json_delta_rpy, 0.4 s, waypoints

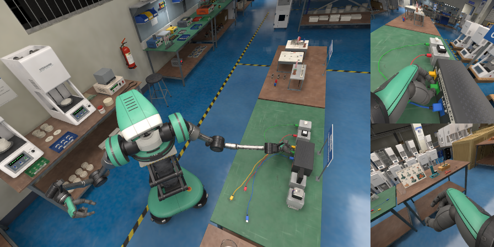R 360 -381 285, 8 79 -61, 100 -9 1, 18, tips 15 24 124, 15 70 125, 6 43 74, -10 40 66, -21 39 60. L 390 867 45, 50 56 -66, 78 -62 7, 0, tips 10 -41 121, 16 -67 126, 7 -45 63, -10 -43 56, -22 -42 51. Base. Camera 945 101 1170, -72 13 -68, 33 93 -18

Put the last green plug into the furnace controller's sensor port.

{"right": {"position": {"x": 0.4, "y": 0.0, "z": -0.3}, "thumb": {"thumb_x": 0.1, "thumb_y": -0.1, "thumb_z": 0.0}, "index": {"index_x": -0.2, "index_y": -0.1, "index_z": 0.1}, "middle": {"middle_x": -0.1, "middle_y": 0.1, "middle_z": -0.1}, "ring": {"ring_x": -0.1, "ring_y": 0.0, "ring_z": -0.2}, "little": {"little_x": 0.3, "little_y": 0.0, "little_z": 0.0}}, "left": {"position": {"x": 0.7, "y": -0.2, "z": -0.8}, "rotation": {"roll": -0.1, "pitch": 0.0, "yaw": -0.1}, "grip": 0.06, "thumb": {"thumb_x": 1.1, "thumb_y": 7.1, "thumb_z": 0.4}, "index": {"index_x": -0.4, "index_y": -4.7, "index_z": -0.5}, "middle": {"middle_x": 0.0, "middle_y": 0.5, "middle_z": 2.0}, "ring": {"ring_x": -0.1, "ring_y": 0.4, "ring_z": 1.8}, "little": {"little_x": 0.8, "little_y": 0.9, "little_z": 0.8}}, "base": {"forward": 0.1, "left": 0.1, "turn_left": 0.0}}
